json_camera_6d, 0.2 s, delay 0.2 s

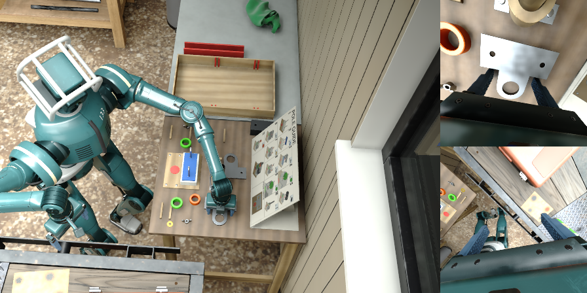R -451 257 1551, -4 54 84, -54 70 -47, 110. L 0 263 2042, -4 53 84, 100 8 -1, 80. Base. Camera 1871, 4 -54 -84
{"right": {"position": [-0.451, 0.257, 1.551], "rotation": [0.838, 0.474, -0.269, -0.544, 0.695, -0.470], "gripper": 0.110}, "left": {"position": [0.000, 0.263, 2.042], "rotation": [0.070, -0.841, 0.536, 0.997, 0.079, -0.007], "gripper": 0.080}, "base": [0.000, 0.000, 0.000]}

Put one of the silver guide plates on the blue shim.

{"right": {"position": [-0.451, 0.258, 1.551], "rotation": [0.838, 0.475, -0.269, -0.544, 0.695, -0.470], "gripper": 0.110}, "left": {"position": [0.001, 0.262, 2.042], "rotation": [0.070, -0.841, 0.536, 0.997, 0.079, -0.007], "gripper": 0.047}, "base": [0.000, 0.000, 0.000]}
